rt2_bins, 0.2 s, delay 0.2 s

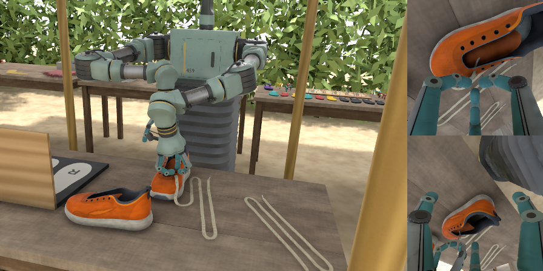R 367 -57 128, 6 7 -100, -31 95 5, 142, tips 0 -82 147, 71 41 147, -71 40 147. L 527 32 73, -25 13 -96, -97 -12 23, 14, tips 0 15 133, 13 -8 133, -13 -8 133. Base. Camera 1478 313 535, -93 -19 -32, -22 97 5

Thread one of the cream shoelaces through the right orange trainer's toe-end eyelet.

0 128 128 128 128 128 128 0 128 128 128 128 128 128 128 128 128 129 132 143 128 128 128 229 128 128 128 128 128 128 128 128 128 128 128 128
